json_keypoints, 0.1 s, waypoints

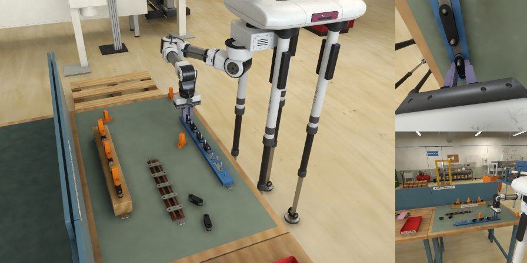R 532 98 890, 0 0 -100, 100 0 0, 17. Base. Camera 990 1348 1738, -31 -76 -57, -93 37 1
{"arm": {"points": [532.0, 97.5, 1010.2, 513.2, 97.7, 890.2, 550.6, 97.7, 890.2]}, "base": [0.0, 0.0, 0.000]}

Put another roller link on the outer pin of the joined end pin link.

{"arm": {"points": [531.9, 97.5, 1009.2, 508.2, 97.8, 889.2, 555.6, 97.6, 889.2]}, "base": [0.2, -0.2, 0.000]}
